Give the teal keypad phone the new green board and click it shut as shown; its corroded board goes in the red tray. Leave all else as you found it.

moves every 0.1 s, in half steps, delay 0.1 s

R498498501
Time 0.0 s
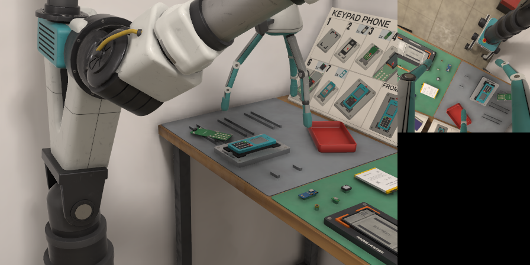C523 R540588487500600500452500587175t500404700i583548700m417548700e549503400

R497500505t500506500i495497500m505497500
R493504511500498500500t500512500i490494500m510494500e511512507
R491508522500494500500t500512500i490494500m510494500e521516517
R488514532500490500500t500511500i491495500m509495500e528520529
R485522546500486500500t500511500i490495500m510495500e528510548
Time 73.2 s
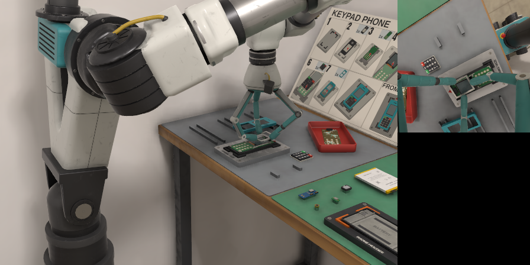C523 R540630533503600498410503544036t500475667i518511667m477514667e563518459

R487506503502504500500
R494502501m507493496
hold
hold
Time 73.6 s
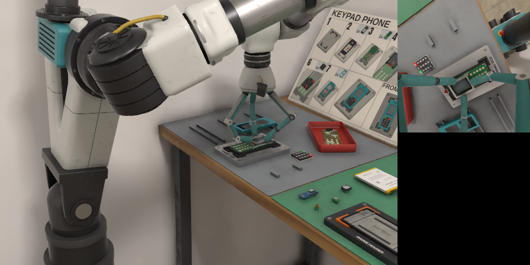C523 R537632534502600498412503547036t500475667i518511667m477514667e563518461

R496502501494500492500
R491504502489498487500
R491504504489498487500
R493504504492498490500
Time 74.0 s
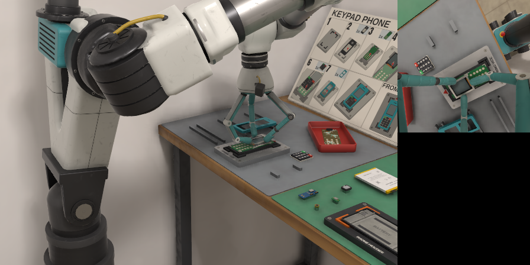C523 R537633534505600496412506547036t500475667i518511667m477514667e562518464

R498502501
R502500499
hold
R504498499500500502500
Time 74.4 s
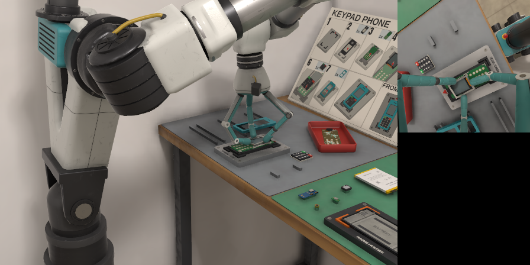C523 R537633534509599493412511546036t500475667i518511667m477514667e560517468

R502500499503500507500
R502502500504502511500
R500502500505502514500
R498502500505500514500
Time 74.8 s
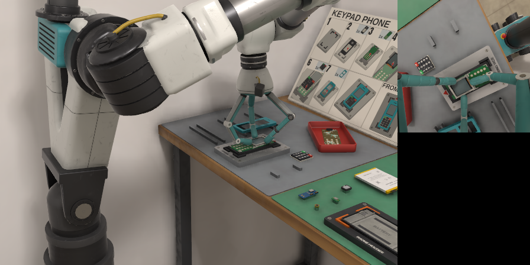C523 R538634534506600494412509546036t500475667i518511667m477514667e561518466

R498500501504500509500i499499499m507492495
hold
hold
hold
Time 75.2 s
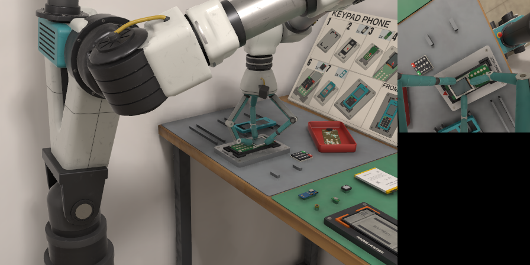C523 R538634534500600496412502547036t500475667i519511667m477514667e564521462

hold
Rt500505498i499500500m505494498
Rt500502499m502498499
Rt500499500i501500500m499500500
Rt500498500i501501500m499501500
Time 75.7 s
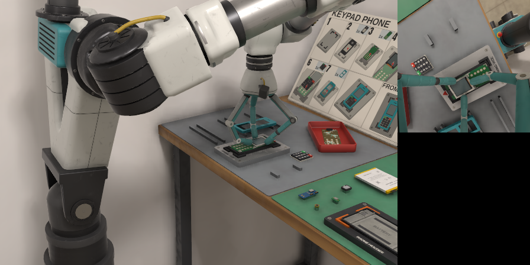C523 R537634534500600496412502547036t500475667i519511667m477514667e564521462

Rt500497500i502501500m498501500
Rt500497500i503502500m497502501
Ri504502500m499501500
Ri504502500m500499500
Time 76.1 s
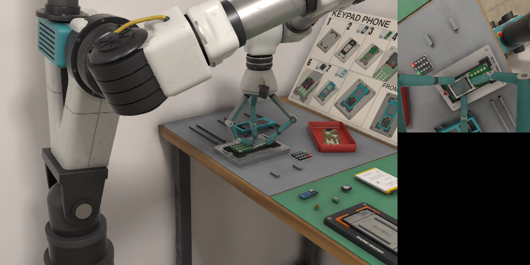C523 R538634534500600496412502547041t500472667i521512667m475515667e564521462

Ri503502500
hold
hold
R496490499t500499500m499500500
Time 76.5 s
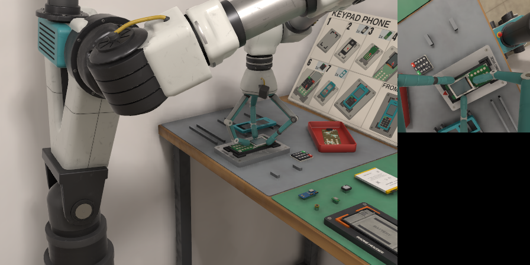C523 R538634534500600496412502547045t500471667i525514667m475514667e564521462

R498480500
R512472495
R527472488
R555480478
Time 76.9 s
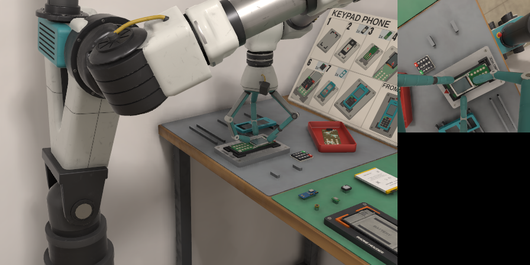C523 R538632534500600496412502547046t500470667i525514667m475514667e564520461

R577490471502500499500
R593502464503502497500
R597510461
R588520465
